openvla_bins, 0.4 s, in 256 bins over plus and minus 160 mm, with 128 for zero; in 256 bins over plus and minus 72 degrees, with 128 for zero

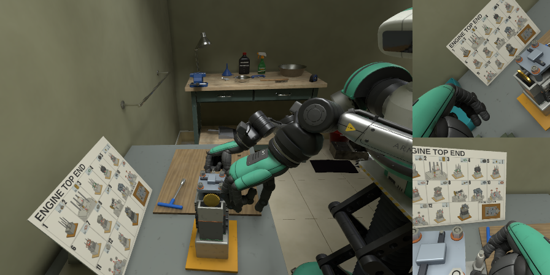R 25 130 737, -21 98 3, -85 -19 48, 2, tips 15 35 123, 16 60 125, 6 44 69, -10 40 60, -21 39 55. L 84 132 474, 6 90 44, 97 4 -22, 24, tips 15 -28 124, 24 -66 125, 6 -67 125, -10 -40 66, -21 -39 59. Base. Camera 646, -4 -90 -44

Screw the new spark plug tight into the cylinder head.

129 128 128 128 134 131 14 125 109 135 123 148 136 128 128 129 128 128 129 128 128 130 128 128 128 128 128 128 63 128 128 128 128 128 128 128 128 128 128 128 128 128 128 128 128 128 128
